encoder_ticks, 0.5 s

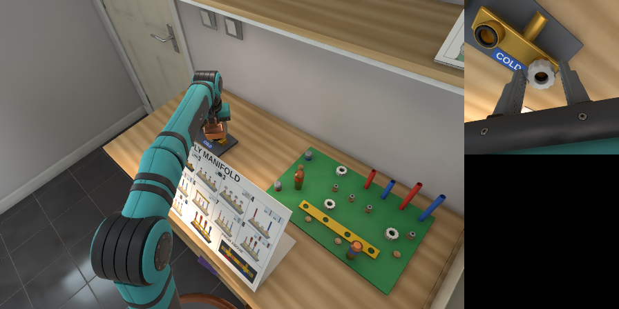R joints -40 13 88 0 80 167, 616 466 79, 0 0 -100, 80 -60 0, 43. Base. Camera 269 -177 833, 32 54 -78, 76 -64 -13
1593,2192,3045,2049,2953,3949,43,0,0,2048

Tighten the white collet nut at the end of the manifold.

1593,2193,3044,2047,2956,3504,43,0,0,2048
